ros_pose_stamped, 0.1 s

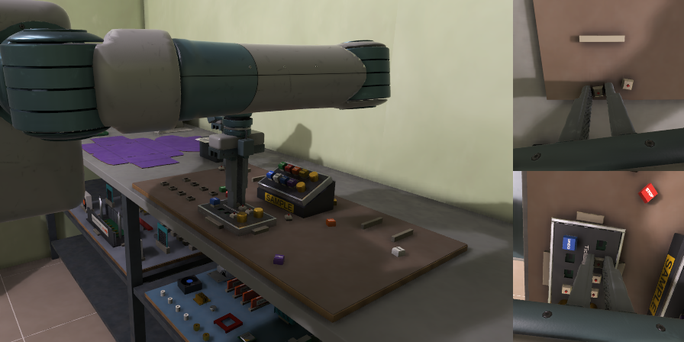R 507 33 45, 0 0 -100, 100 1 0, 15. L 724 375 33, 0 0 -100, -99 -15 0, 22. Base. Camera -46 -742 397, 60 75 -28, 79 -61 3
right_pose: {position: {x: 0.5066, y: 0.0329, z: 0.0449}, orientation: {x: 0.704, y: 0.711, z: 0.000, w: 0.000}}
right_gripper: {position: 0.0147}
left_pose: {position: {x: 0.7238, y: 0.3755, z: 0.0333}, orientation: {x: -0.757, y: 0.654, z: -0.001, w: 0.001}}
left_gripper: {position: 0.0215}
base: {forward: 0.0000, left: 0.0000, turn_left: 0.000}

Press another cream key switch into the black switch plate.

right_pose: {position: {x: 0.5067, y: 0.0332, z: 0.0450}, orientation: {x: 0.703, y: 0.711, z: 0.001, w: 0.001}}
right_gripper: {position: 0.0080}
left_pose: {position: {x: 0.7239, y: 0.3753, z: 0.0331}, orientation: {x: -0.757, y: 0.654, z: 0.000, w: 0.001}}
base: {forward: 0.0000, left: 0.0001, turn_left: 0.000}
